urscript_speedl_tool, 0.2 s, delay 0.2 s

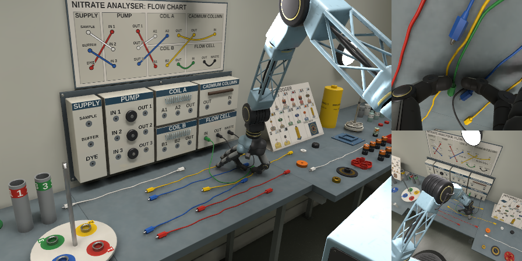R 244 645 1197, 2 98 18, -93 -5 37, 15, tips 0 -21 157, 30 124 157, 0 18 160, -30 125 157. Base. Camera 652, 1 37 93, 100 -3 0

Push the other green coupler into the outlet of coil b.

speedl(in_tool([-0.002, -0.005, 0.000, 0.00, 0.00, 0.00]), a=5)
rq_move(241)
set_thumb([0.000, 0.000, 0.000])
set_index([0.000, 0.000, 0.000])
set_middle([0.000, -0.017, 0.000])
set_ring([0.000, 0.000, 0.000])
set_base([0.000, 0.000, 0.00])
